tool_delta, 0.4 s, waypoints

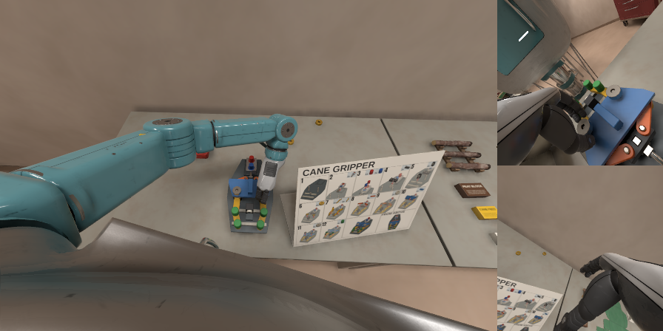R 450 129 205, 0 100 0, 26 0 97, 96, tips 15 -12 123, 21 106 124, 4 106 125. L 49 556 256, 0 100 0, 23 0 97, 34, tips 15 -22 124, 24 -71 125, 7 -71 125. Base. Head 15 57. Camera 1427, 0 84 54, 100 0 0

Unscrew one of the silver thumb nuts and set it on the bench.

R500500500 L500500500500500500489t500497500i500507500m500507500 B500500500 E499500
